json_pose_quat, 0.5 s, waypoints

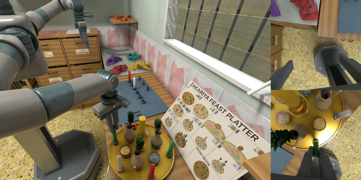R 326 -535 131, 0 0 -100, -96 -27 0, 17. L 415 195 325, 0 0 -100, 0 -100 0, 128. Base. Camera 204 -938 633, 42 70 -57, 86 -51 0
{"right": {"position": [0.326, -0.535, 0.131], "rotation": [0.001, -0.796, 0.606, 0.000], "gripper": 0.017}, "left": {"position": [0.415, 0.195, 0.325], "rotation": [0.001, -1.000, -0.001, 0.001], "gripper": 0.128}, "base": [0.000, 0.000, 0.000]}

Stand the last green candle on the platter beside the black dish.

{"right": {"position": [0.327, -0.534, 0.126], "gripper": 0.000}, "left": {"rotation": [0.000, -1.000, -0.001, 0.001]}}
